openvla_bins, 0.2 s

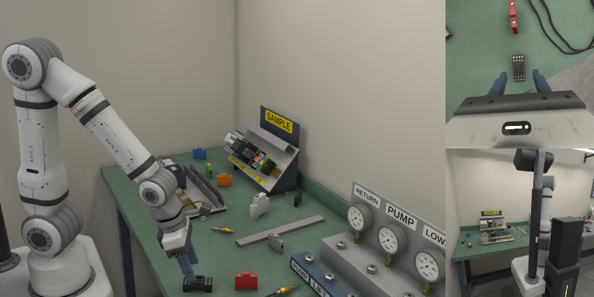R -74 284 1055, 31 89 34, -4 37 -93, 56. Base. Camera 1595, -1 -93 -37

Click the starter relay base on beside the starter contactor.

132 139 133 128 128 128 129 128 128 128
